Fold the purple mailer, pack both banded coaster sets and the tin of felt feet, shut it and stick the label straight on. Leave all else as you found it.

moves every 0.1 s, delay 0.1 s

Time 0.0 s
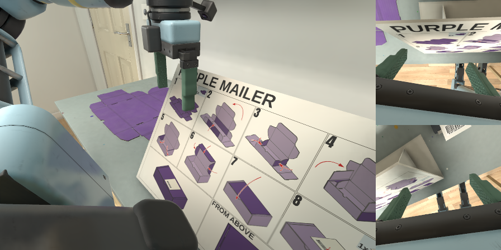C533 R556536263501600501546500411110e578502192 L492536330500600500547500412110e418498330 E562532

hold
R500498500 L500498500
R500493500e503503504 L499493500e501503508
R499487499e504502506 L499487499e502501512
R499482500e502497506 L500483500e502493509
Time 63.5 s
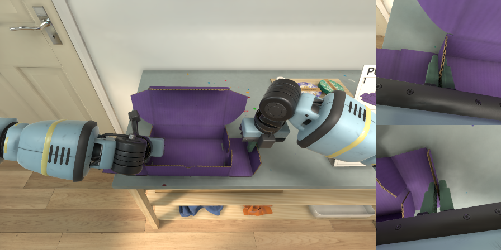C550 R549620326500600507600500499006e611575275 L472625338508571570599499489002e397556287 E500550

R500500501
hold
R500495501499500497500
R498490501499500495497
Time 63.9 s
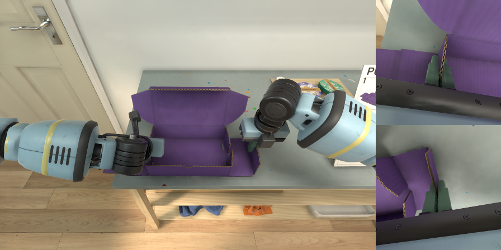C550 R549620326499600507600501499002e611575275 L472625338508571570599499489002e397557288 E500550

R496486500500500494500
R493485500500500493500e490487514
R489483501500500492500e486480519
R486482501500500492500e483477520
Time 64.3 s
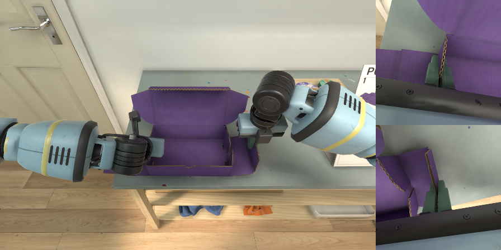C550 R547614326508599507600492499002e607571280 L473625338508571570599499489002e397557287 E500550

R481483501500500492500e479475521
R479484501500500492500e476473521
R485491500e484483513
R494497500500500499500
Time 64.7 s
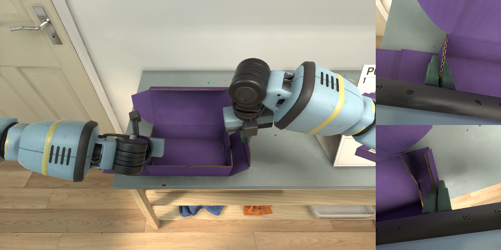C550 R540607326522597507598478499002e598560289 L473625338508571570599499489002e397557288 E500550

hold
hold
R488496501500500496500e484488509
R478493501499500492500e470477516
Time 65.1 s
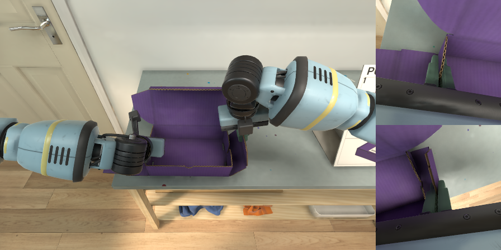C550 R538606326523597507597477499002e596558290 L473624338508571570599499489002e397556287 E500550

R482495501500500494500e476483512
R495499500500500499512e494494503
R505501500500500505500e512495497
R511500500500500510500e525492492
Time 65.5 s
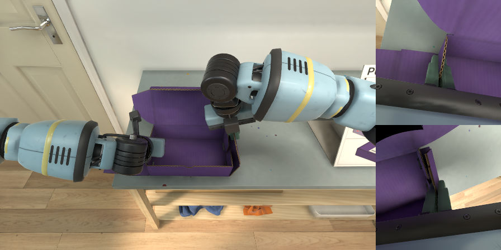C550 R533604326531595507595469499002e588552295 L473625338509571570599499489002e397557288 E500550

R514494501500500514500e534493487
R518488501500500516500
R526491503502500520500
R532496507504500524500
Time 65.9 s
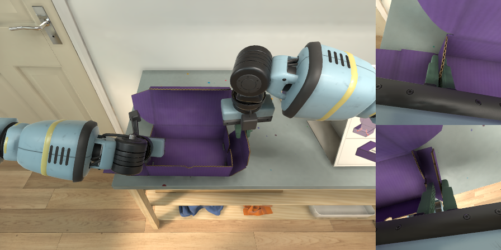C550 R539601326512599507599488499014e602549289 L473624337508571570599499489002e397556287 E500550

R538500508505501527500
R538504508506501529508
R532516508506502533500
R520527508506503536512
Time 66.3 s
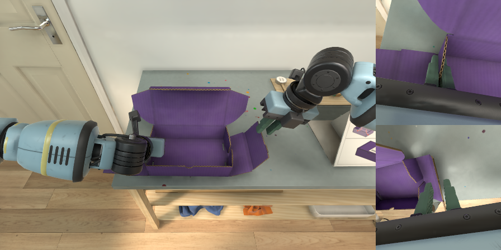C550 R554601329472595514596528499022e626554268 L473624337509571570599499489002e397556287 E500550

R502532506504502537500
R485530504502501533511
R473521502501501522500
R466510501501501510510
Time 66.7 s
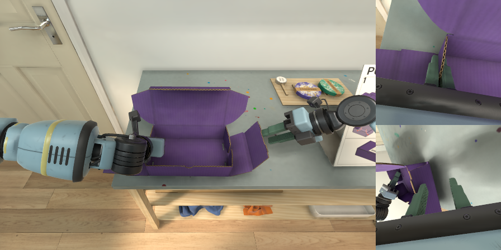C550 R558612331433571520573569499041e633565253 L472624338508571570599499489002e397556287 E500550

R466501501500500503500
R467497500500500500503
R468495500500500500500
R469494500
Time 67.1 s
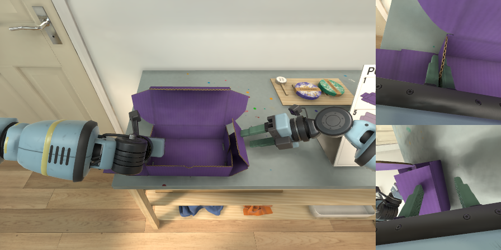C550 R542614332423560522561579500058e629570257 L473624338508571570599499489002e397556288 E500550

R467494500499500497500e488496519
R466494500500500494497e487491523
R477498500503503486500e489484522
R490504500506506478497e491483520
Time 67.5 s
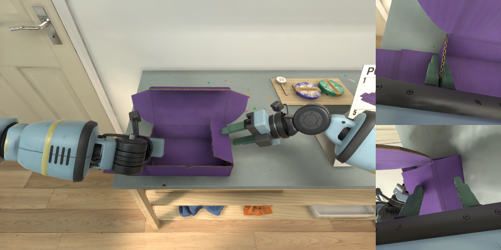C550 R528611331425563522564577499055e624569265 L473625338508571570599499489002e397557288 E500550

R496506501509507474500e487487520
R497508500511508472500
R498509502513507470500
R499510503515506469500
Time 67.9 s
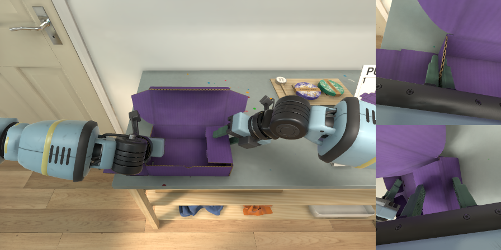C550 R525613331455581537588548500052e618564274 L472625338508571570599499489002e397557288 E500550

R501509504516505472492
R505510504515504477500e474505517
R505511503515502483492e482506510
R507512503514501490500
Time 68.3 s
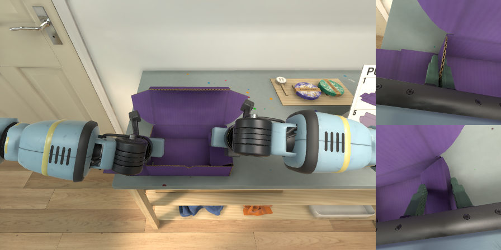C550 R525617332493580559600510499044e605565284 L472625338508571570599499489002e397557288 E500550

R506514503510500495492
R506515503
R507513502501500499493
R509511501
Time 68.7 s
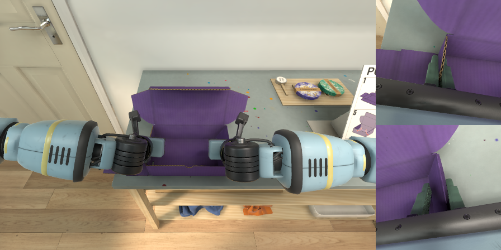C550 R527621333500570571600501500029e603569284 L472625338508571570599499489002e397557288 E500550

R509510501499501499492
R509506501
R507503501501500499492
R506502502501500499500
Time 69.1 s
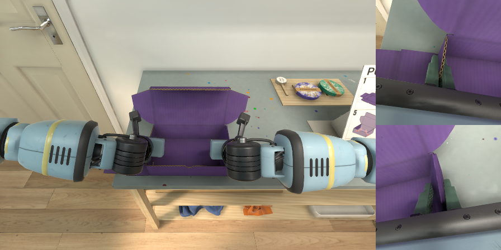C550 R528621333500571570600501499021e604569283 L473625338508571570599499489002e397557288 E500550

R505502502501500499492
hold
hold
R503502502501501499493
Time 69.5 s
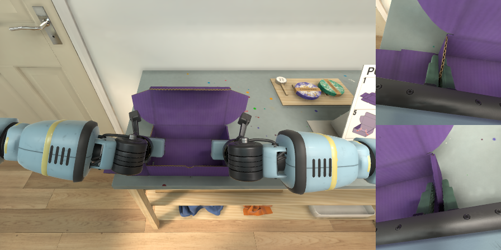C550 R529621333500571570600500500015e604569283 L473624338509571570599499489002e397557288 E500550

hold
hold
hold
R502502502501501499495
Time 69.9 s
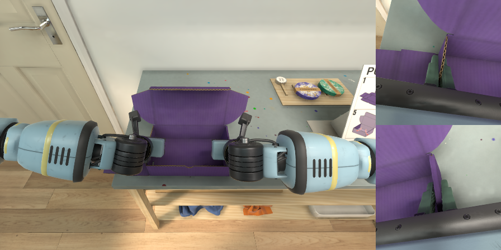C550 R529621333500571570600501500013e604569283 L473625338509571570599499489002e397557288 E500550

R502503502
R501510502501501499492
R501518502e497507499
R501520502500501499496
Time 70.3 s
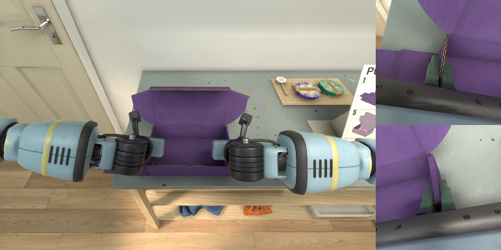C550 R529622333500571570600501500009e605569283 L472625338509571570599499489002e397557288 E500550

R500519501
R500511501499501499497
R500503501
R500501502499501500497
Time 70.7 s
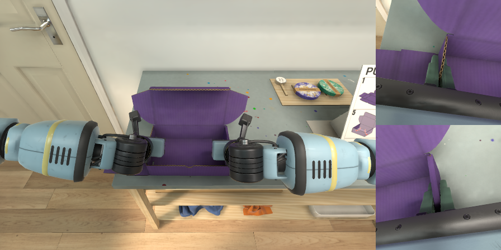C550 R529622333500570571600500500008e604569283 L473625338509571570599499489002e397557288 E500550

R499500502499501500497
R500500501499501500497
R500500501499501500497
R500501501499501500497
R500501501500501500497
R500501501500501500497
hold
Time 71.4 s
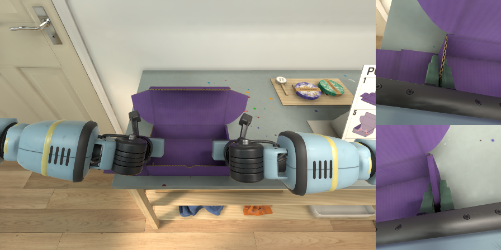C550 R529622333500570571600500500008e605569282 L473625338508571570599499489002e397557287 E500550

R500500501500501500497
R500502501
R500511501
R500521501500501500506e496508499
R500524501
R500522501499501499506
R501513501
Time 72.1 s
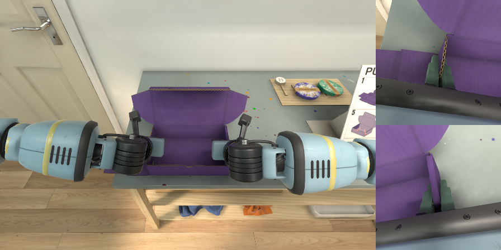C550 R529623334500571571600501500010e604569283 L472625338508571570599499489002e397557288 E500550

R501503502502501500510
R500501502502501500506
R500502502
R500512502
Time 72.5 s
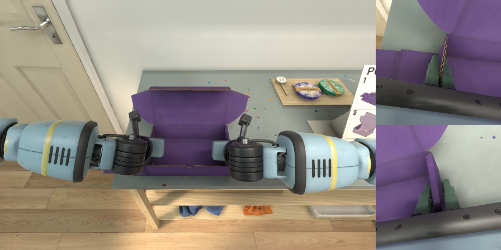C550 R529623333500572570600500499020e604569283 L473624338508571570599499489002e397557288 E500550

R501522501
R501524501
R502522501
R502512501e497504500
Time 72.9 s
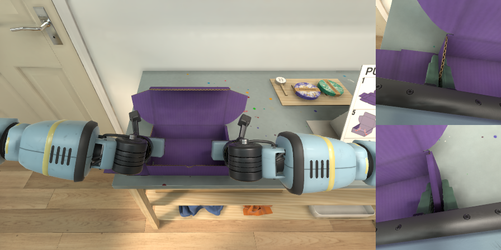C550 R529624334499572569600501500015e604570283 L472625338508571570599499489002e397557288 E500550

R502502502
R501495503
R501491502
R501492502
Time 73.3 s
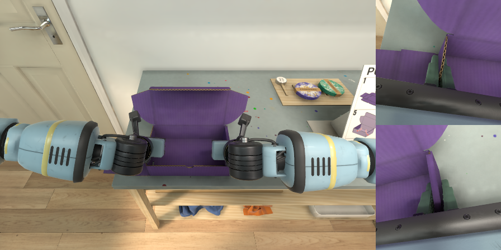C550 R529623333500573569600500499015e604569283 L473625338508571570599499489002e397557287 E500550

hold
hold
R500501500
hold
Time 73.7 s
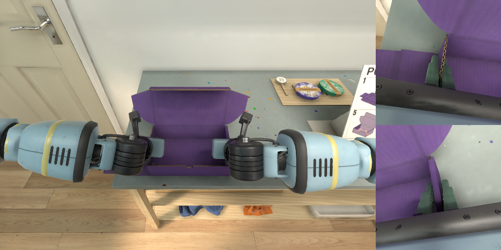C550 R530621333501571571600500499015e605568283 L473625338508571570599499489002e397557287 E500550

hold
R500503501500499500496 L499504500500500501526
R499505501 L499499500
R500505501500500500497 L499477500499500500500
R500502500500500500497 L497454501496499500523
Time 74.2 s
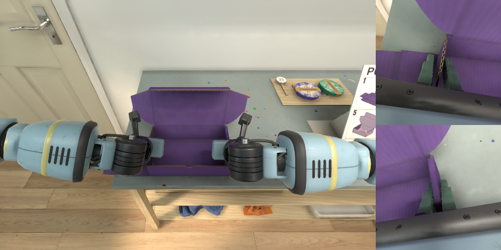C550 R529622333500571571600500500010e604569282 L472624337508572569599500489025e397556287 E500550

L487459500486498500500e484476494
R500501501 L479477497475497499513e482489490
R499501507499500500497 L474489497470497499500e486492492
R500501514 L473495496469497498512
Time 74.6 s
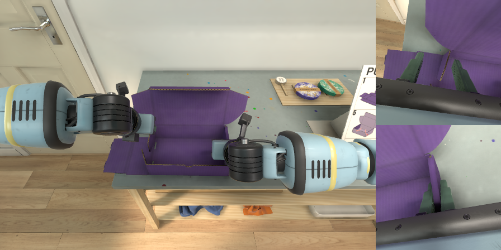C550 R529622334500571571600500500009e604569282 L466608337506587549600497492054e391548285 E500550

R500501517 L471500495469497498500
R500501516e495495505 L466507495472497499500
R500501516 L461523496482498499500
R500502515 L460534498
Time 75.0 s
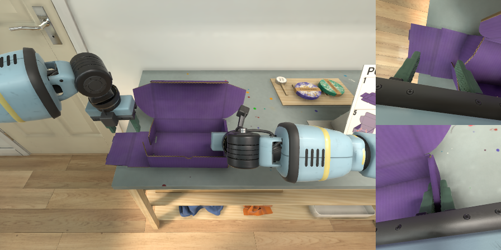C550 R529622341500571571600500500009e603568284 L451610336507599510600493499066e387545283 E500550

R500506509 L474525498
R501509503 L491509499
R501510500
L501501501
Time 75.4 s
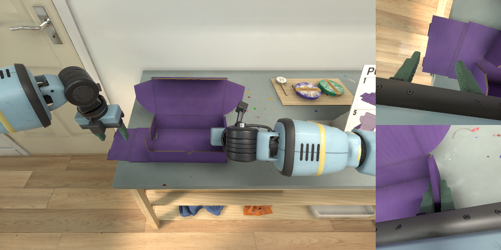C550 R529622345500570571600501500009e602567285 L442618335507599507600493499066e383550279 E500550

L501501501499500500500
hold
hold
L520508504504500504500e515500512
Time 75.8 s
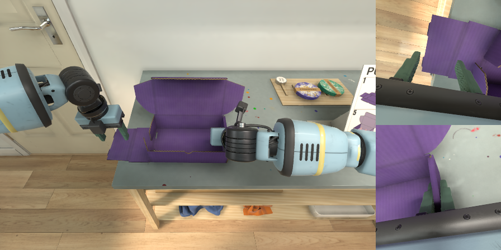C550 R529622345500570571600500500009e602567285 L443618335507600506600493499066e383550279 E500550

L539515506507500507500e530504522
L540512504505500506500e530505520
L531506502502500502500e523504514
L526502501e518502510
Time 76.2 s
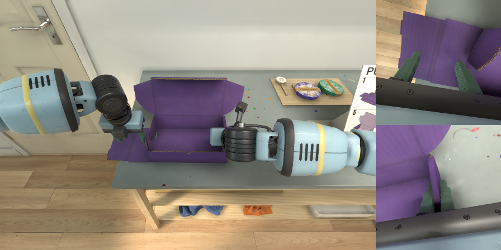C550 R529622345500570571600501500009e602568285 L456622336500599513600500499066e392551286 E500550

L524501500e517502509
L516501501
L503500501
L486497501
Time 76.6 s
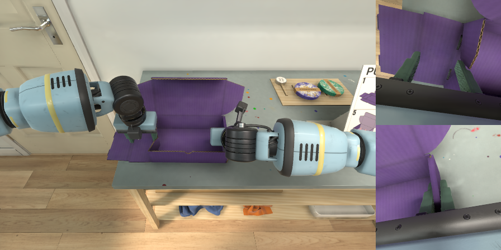C550 R529622345500570571600501500009e602568285 L464623336500599513600500499066e399552290 E500550

L474495501
L468493502497500497500
L466492502495501495500
L465494502495501495500e476494484
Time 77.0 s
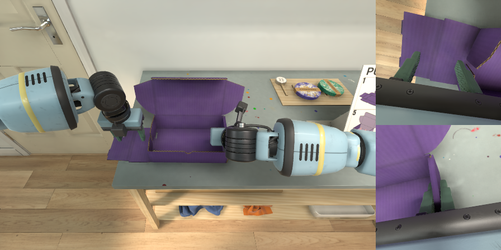C550 R529622345500570571600501500009e602568285 L455620336502599512600498499066e392551286 E500550

L467496501496500497500
L480497501
hold
L500501502500500500500
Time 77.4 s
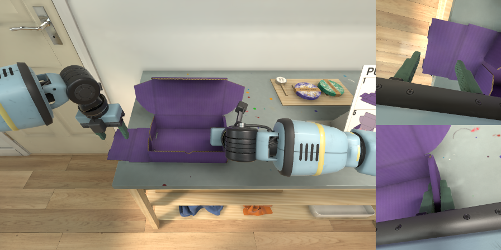C550 R529622345500570571600500500009e602568285 L442618336507600506600493499066e384549280 E500550

hold
L499502501500500498500
L495508501500501490500
L491515501500501483500
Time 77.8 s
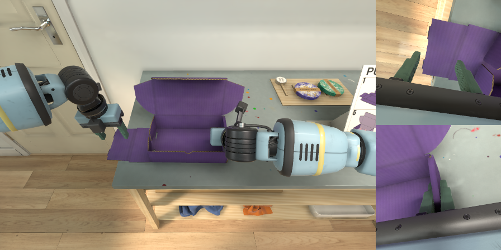C550 R529622345500570571600501500009e602568285 L442619337510599507599490498066e383550279 E500550

L494520501500501482500
L503520502500501485500
L510516502
L512511502500500498500
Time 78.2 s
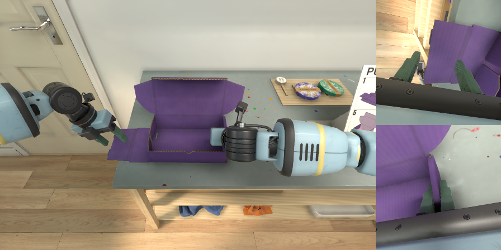C550 R529622345500570571600500500009e602568285 L441626337532594506595468497066e378556273 E500550

L512506502
L509502501
L506495501
L505489501
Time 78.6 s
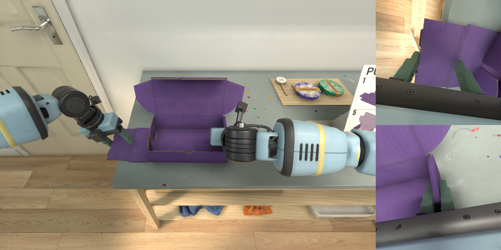C550 R529622345500570571600500500009e602568285 L445628337534594506594466497066e380558275 E500550

L507484501500500503500e502489505
L509481501500500507500e507484511
L514482501500500510500
L517484501500500512492
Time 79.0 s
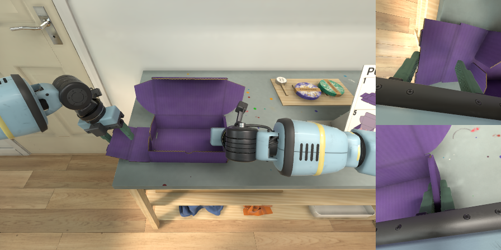C550 R529622345500570571600500500009e602567285 L447621337526596506597474498067e381554277 E500550

L516485501500500513500
L514488502500499512492
L512496502499499507500
L511504501499500503492
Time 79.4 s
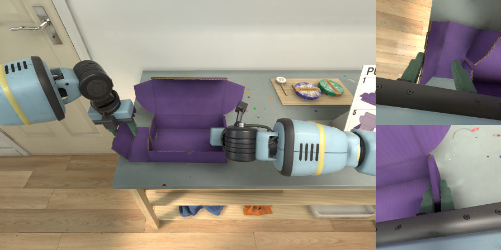C550 R529622345500570571600500500009e602568285 L452615337508599507600492499052e389548284 E500550

L505511500500500504500
L499514500500500506492
L498510500500500505500
L500510500499500502492
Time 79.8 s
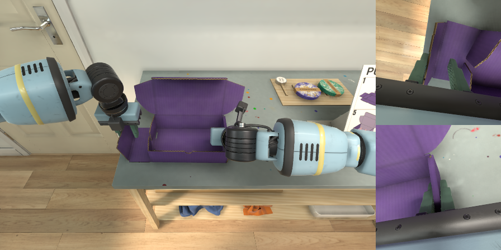C550 R529622345500570571600500500009e602568285 L453618338501600507600499499038e393549287 E500550

hold
L502509500500500499492
hold
L501503501500500499492
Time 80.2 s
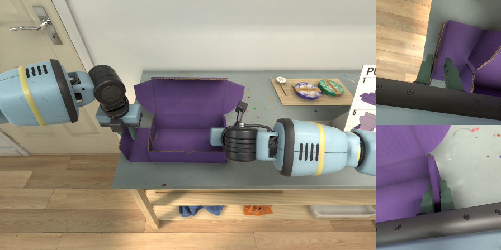C550 R529622345500570571600500500009e602567285 L453619337500600507600500499023e393549287 E500550

L500500501
L500501501500500500494
hold
L501501501500500500497
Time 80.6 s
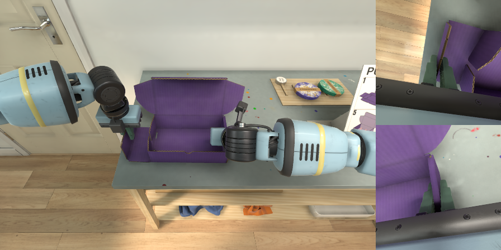C550 R529622345500570571600500500009e602568285 L453619337500600507600500499008e393550287 E500550

hold
L501500501500500501497
L502495501500500502500
L503490501500500504500
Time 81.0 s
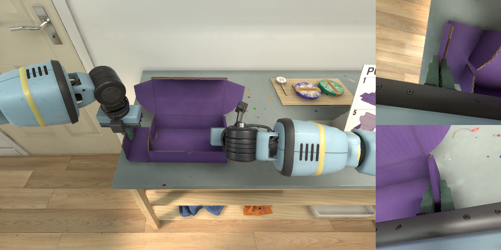C550 R529622345500570571600500500009e602568285 L453619337499600507600501499002e393549287 E500550

L505486501500500505500
L508485501500500506500
L511484501500500507500
L515483501500500508500e523485512
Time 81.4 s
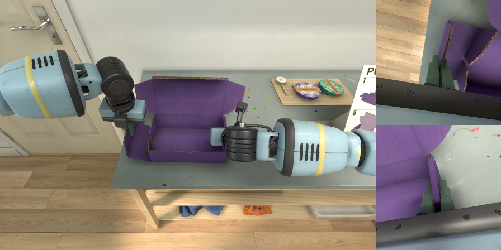C550 R529622345500570571600500500009e602567285 L456613337491599507600510499002e397546289 E500550

L520483501500500509500
L522484502500500508500
L514491502500500505500
L505497502
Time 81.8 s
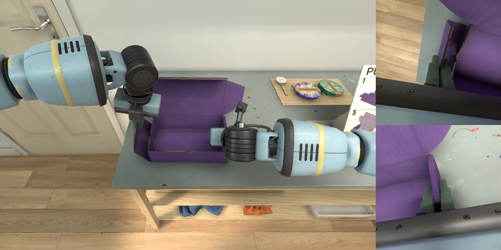C550 R529622345500570571600501500009e602568285 L463606337478597507597522498002e408541295 E500550

hold
hold
L512497501499499504500
L522494501499499509500
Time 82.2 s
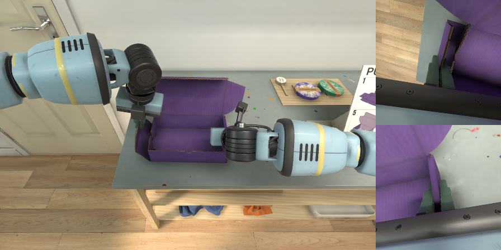C550 R529622345500570571600500500009e602568285 L464605337477597507597523499002e410540295 E500550

L518495501
L506499501500500501512
R501510499499500499500 L495501501500500495500
L489500501499499490500
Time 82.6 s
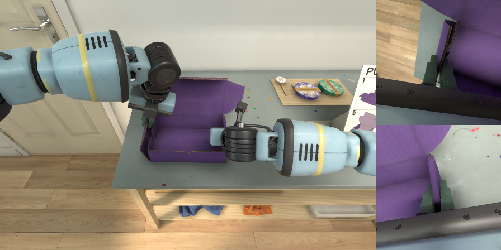C550 R529622345500570571600501500009e602568285 L470603337469595508595531499008e418539297 E500550

L485495501499499487500
L482490502500500484500
L475491505502500480500
L467496508504500476500e442507469
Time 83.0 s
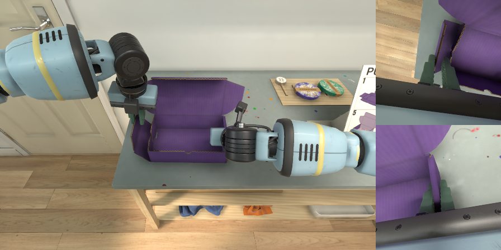C550 R529622345500570571600500500009e602568285 L462600337492599507600508499014e404540293 E500550

L462501509505499473500
L461505509505498471508
L468517509506498467500
L479528509506497464516
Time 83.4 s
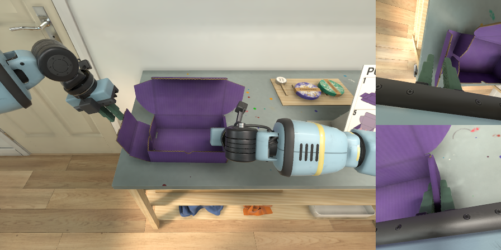C550 R529622345500570571600500500009e602568285 L448600340528595514596472500018e380546277 E500550

L497533506503498464500
L514532503501499467511
L527522502501499478500e507528498
L533511501501499490510e510514506
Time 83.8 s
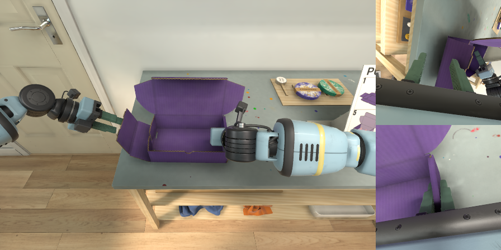C550 R529622345500570571600500500009e602567285 L447614343574564519566425500045e372562264 E500550

L535501500500500497500e510505510
L534497500499500499503e510501512
L532496500e510498512
L532494501500500501500
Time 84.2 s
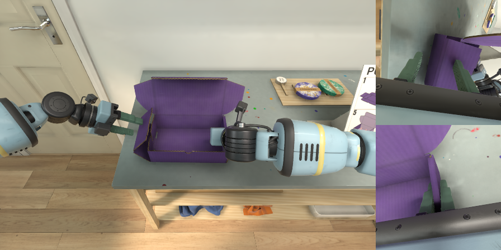C550 R529622345500570571600500500009e602568285 L462613343578560520561421500058e376566268 E500550

L534493500500501503500
L533494500501500506497
L523498500503497514500
L511503501506494521495e510464520
